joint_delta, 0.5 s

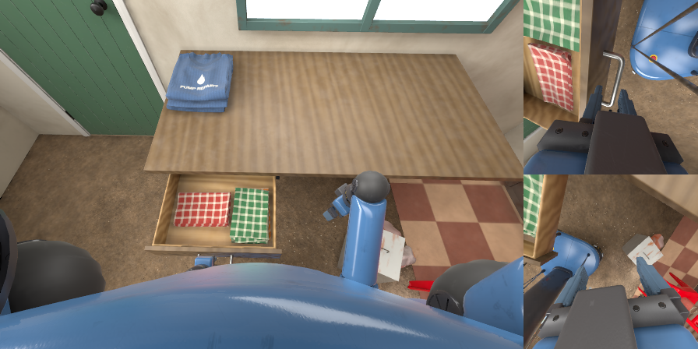R joints 5 -13 133 1 -113 -40, 359 -236 899, 14 0 -99, 57 -82 8, 90. L joints -54 -49 126 -17 -67 -30, 183 176 768, 33 1 -95, -95 -2 -33, 31. Torso joints 688. Base. Camera 94 2 1595, 47 2 -88, 4 -100 0

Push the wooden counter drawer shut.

R545503504503492523504 L452505467479518559500 B500500500
